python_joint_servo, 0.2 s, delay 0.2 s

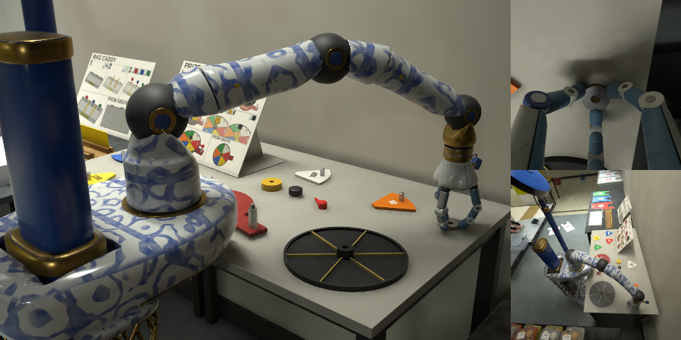R joints 29 71 -9 49 9 60 88, 592 -336 15, 0 0 -100, -56 -83 0, 31, tips 0 -24 146, 20 12 147, -21 12 146. Torso joints 577. Base. Camera -546 -812 576, 68 64 -35, 68 -73 -2
arm.servo_j([0.499, 1.233, -0.153, 0.862, 0.163, 1.054, 1.535])
arm.gripper.move(0.031)
arm.move_thumb(0.000, -0.024, 0.146)
arm.move_index(0.020, 0.012, 0.147)
arm.move_middle(-0.021, 0.012, 0.146)
torso.move(0.577)
base.move(0.000, 0.000, 0.000)

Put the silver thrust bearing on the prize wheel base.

arm.servo_j([0.474, 1.065, -0.146, 1.004, 0.143, 1.083, 1.460])
arm.gripper.move(0.016)
arm.move_thumb(0.000, -0.014, 0.143)
arm.move_index(0.009, 0.005, 0.142)
arm.move_middle(-0.010, 0.006, 0.142)
